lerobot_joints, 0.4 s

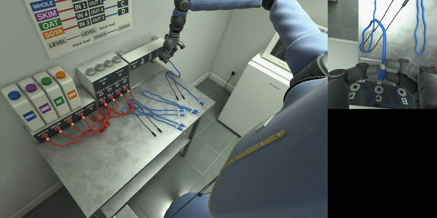R joints 100 62 -107 104 -75 -3 44, 756 -462 182, 14 0 -99, 4 100 1, 6, tips 0 -15 158, 15 13 159, -15 15 160. Torso joints 798. Base. Camera 244 391 898, 31 -55 -77, -80 -59 10
{"j1.pos": 100.3, "j2.pos": 61.6, "j3.pos": -107.1, "j4.pos": 104.4, "j5.pos": -75.1, "j6.pos": -2.9, "j7.pos": 44.5, "grip.pos": 4, "thumb_x.pos": 0.0, "thumb_y.pos": -14.6, "thumb_z.pos": 158.1, "index_x.pos": 15.2, "index_y.pos": 12.8, "index_z.pos": 158.8, "middle_x.pos": -15.2, "middle_y.pos": 14.6, "middle_z.pos": 159.8, "t1.pos": 798.0, "forward.pos": 0.0, "left.pos": 0.0, "turn_left.pos": 0.0}

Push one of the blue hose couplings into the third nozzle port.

{"j1.pos": 100.7, "j2.pos": 59.1, "j3.pos": -109.3, "j4.pos": 100.2, "j5.pos": -74.4, "j6.pos": -0.5, "j7.pos": 43.0, "grip.pos": 0, "thumb_x.pos": 0.0, "thumb_y.pos": -4.7, "thumb_z.pos": 152.1, "index_x.pos": 15.2, "index_y.pos": 6.1, "index_z.pos": 155.2, "middle_x.pos": -15.2, "middle_y.pos": 4.9, "middle_z.pos": 155.4, "t1.pos": 799.2, "forward.pos": 0.0, "left.pos": 0.0, "turn_left.pos": 0.0}
